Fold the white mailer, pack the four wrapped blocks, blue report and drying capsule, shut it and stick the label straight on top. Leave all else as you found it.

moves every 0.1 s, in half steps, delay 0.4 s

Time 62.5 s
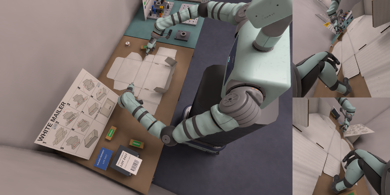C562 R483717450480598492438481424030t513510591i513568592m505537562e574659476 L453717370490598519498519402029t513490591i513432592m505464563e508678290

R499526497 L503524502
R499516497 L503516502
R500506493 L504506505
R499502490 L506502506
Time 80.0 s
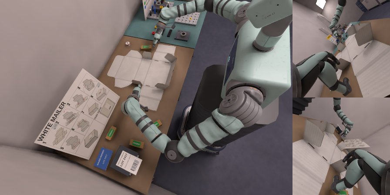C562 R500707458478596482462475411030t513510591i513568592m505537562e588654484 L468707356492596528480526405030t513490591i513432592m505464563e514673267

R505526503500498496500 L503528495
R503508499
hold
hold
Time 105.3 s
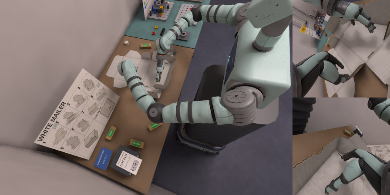C562 R500718398497600501468500405081t513489603i517587605m504590605e561660467 L456705389475596490472483406014t513480605i513442605m505464562e496657310

R503514499 L497520498
L498512496
R502512501504500498500 L499502497
Ri501502499
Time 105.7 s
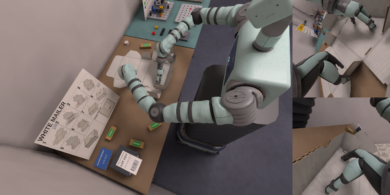C562 R500721398496600500468499405081t513489603i517587605m504590605e562663466 L454710389475596490472483406015t513480605i513442605m505464562e497660312

Rm500499502
Ri501503499
Rt500501500
R503512499 L498496499
hold
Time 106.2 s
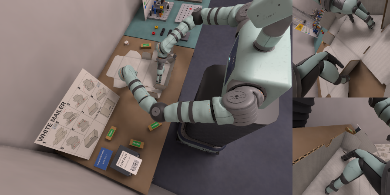C562 R500722398495600499468498405081t513489603i518587605m504590604e562664466 L454712389475596490472483406015t513480605i513441605m505464562e498661312

Ri500499500
L499498497
Rm499499502
hold
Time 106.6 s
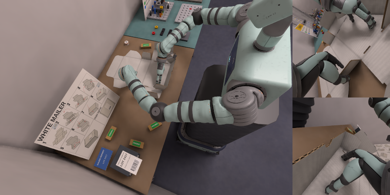C562 R500722398495600499468498405081t513489603i518590604m504590605e563664466 L454712389475596490472483406015t513480605i513441605m505464562e498661312

Ri500503499
Rt500502500
Ri500504498m500499502
Ri500502499
Rt500503500m500499502
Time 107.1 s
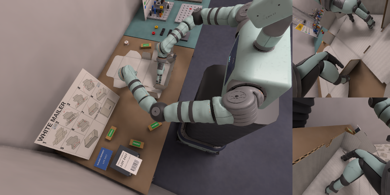C562 R500722398495600499468497405081t513489603i518587605m503590605e563664466 L454712389475596490472483406015t513480605i513441605m505464562e498661312

Rt500503501
Rt501504501
Rt501506502i500503499
hold
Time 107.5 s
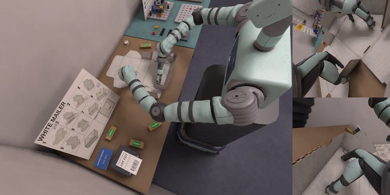C562 R500721398495600499468497405081t513490603i518586605m503590605e563664466 L454712389475596490472483406015t513480605i513441605m505464562e498661312

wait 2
Rt501505501
Rt501504500
Rt501503500
Rm500498502
Rm499498501
Rt501503501
